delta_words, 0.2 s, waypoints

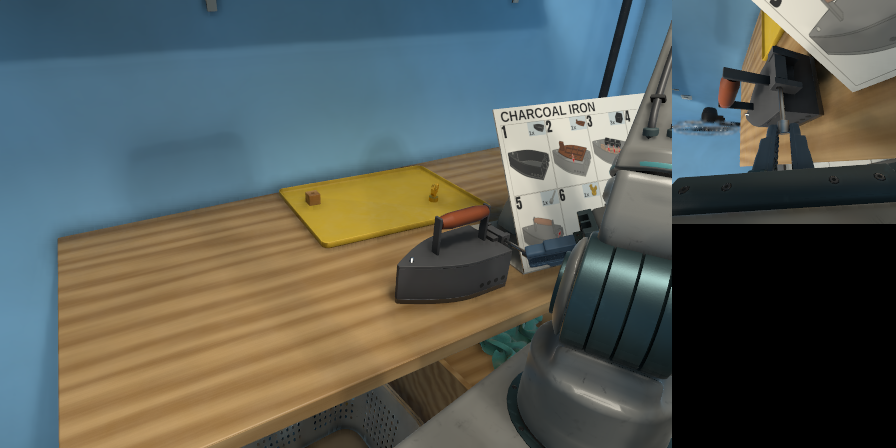R 320 391 638, -89 39 25, 44 87 22, 12. Base. Camera 467, 0 46 89, 100 0 0

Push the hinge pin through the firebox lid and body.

R left 12 away 21 tipaway 1 tipleft 1 close 12
